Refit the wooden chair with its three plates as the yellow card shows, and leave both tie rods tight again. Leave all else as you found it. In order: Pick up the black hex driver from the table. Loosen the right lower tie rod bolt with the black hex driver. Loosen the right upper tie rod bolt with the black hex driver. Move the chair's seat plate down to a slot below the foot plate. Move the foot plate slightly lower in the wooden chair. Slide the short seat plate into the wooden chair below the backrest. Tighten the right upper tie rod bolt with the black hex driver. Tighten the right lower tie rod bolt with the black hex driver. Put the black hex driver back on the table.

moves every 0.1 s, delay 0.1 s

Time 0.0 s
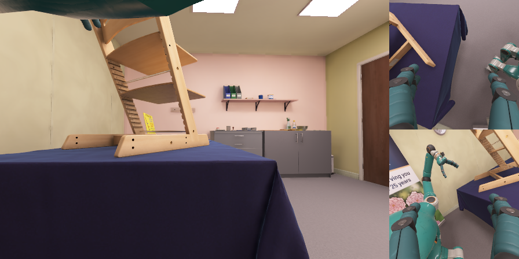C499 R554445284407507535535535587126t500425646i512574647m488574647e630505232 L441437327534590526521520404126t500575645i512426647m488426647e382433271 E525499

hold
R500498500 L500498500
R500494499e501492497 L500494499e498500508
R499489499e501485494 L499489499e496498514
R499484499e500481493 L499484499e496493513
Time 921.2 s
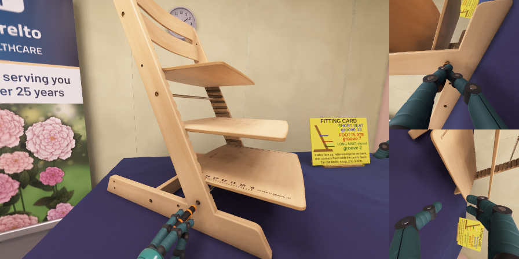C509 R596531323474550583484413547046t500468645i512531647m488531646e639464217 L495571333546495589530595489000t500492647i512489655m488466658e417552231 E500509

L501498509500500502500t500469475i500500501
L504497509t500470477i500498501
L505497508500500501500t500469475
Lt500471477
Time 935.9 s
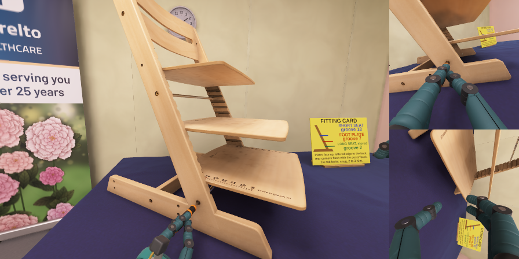C509 R596531323474550583484413547046t500468645i512531647m488531646e639464216 L497567330544497590588523458000t500490648i512484657m488465658e417553228 E500509

L501503504506500514500
L501504504507500515500
L501503504507500515500
L501502504505500512500
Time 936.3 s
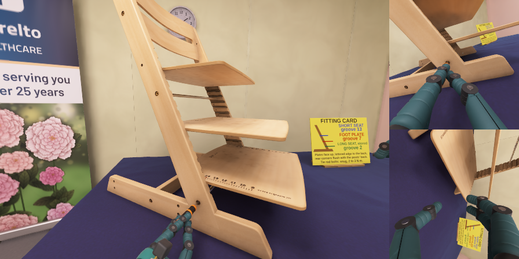C509 R596531323474550583484413547046t500468645i512531647m488531646e639464216 L497567330544496590585533459000t500491648i512484657m488465658e417553229 E500509

hold
hold
L501502504505499510500
L500503505507499515500i500510498
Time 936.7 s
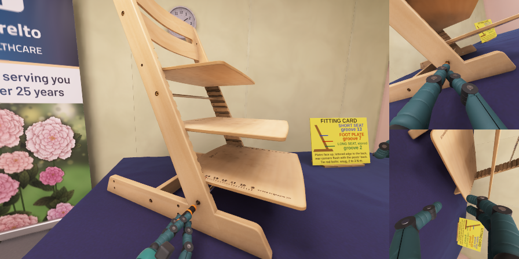C509 R596531323474550583484413547046t500468645i512531647m488531646e639464216 L497568330545496589583539460000t500491648i512483657m488465658e417553229 E500509

L500503505508500516500t500463468
L500503505508500516500e498497507
Le500498506
hold
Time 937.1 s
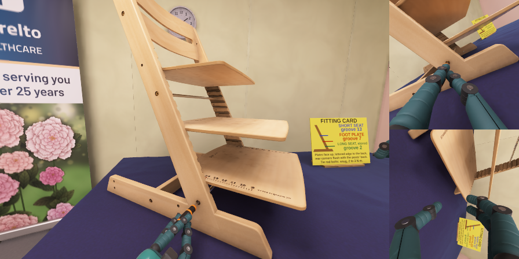C509 R596531323474550583484413547046t500468645i512531647m488531646e639464216 L497569330545495589577552464000t500491648i512483657m488465658e416552230 E500509

Li500511498
hold
L501501504503499507500
L500501505505499511500i500512498
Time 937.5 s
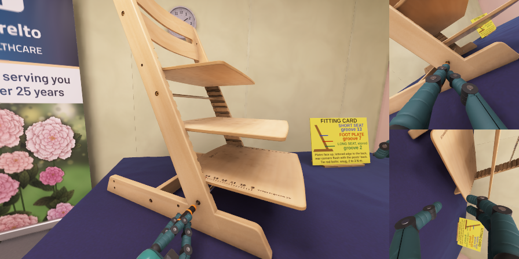C509 R596531323474550583484413547046t500468645i512531647m488531646e639464216 L497569330545495589576554464000t500491648i512483657m488465658e416552231 E500509

L500502505507500514500
L500502505507500515500t500462468
L500502505507499514500i500511498
L500502505504499510500
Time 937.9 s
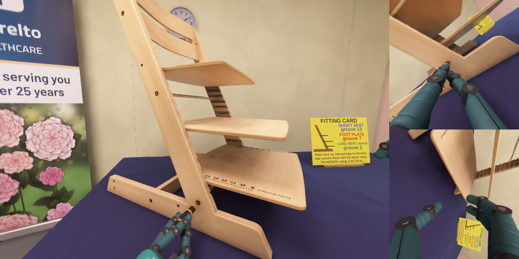C509 R596531323474550583484413547046t500468645i512531647m488531646e639464216 L496569331546495589569565468000t500491648i512484657m488464658e415552231 E500509

L501501504i500507498
L501500504501499503500t500463468i500503499
hold
Li500504499
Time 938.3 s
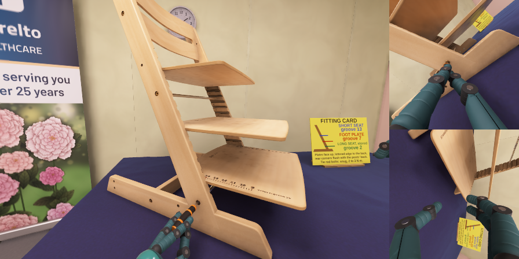C509 R596531323474550583484413547046t500468645i512531647m488531646e639464216 L496570331545495589565570471000t500491648i512487656m488465658e416552231 E500509

L501500504501500503500t500464469i500502499
L500502504503500507500i500504499
L500503505506500511500i500502499
L500503505i500504499
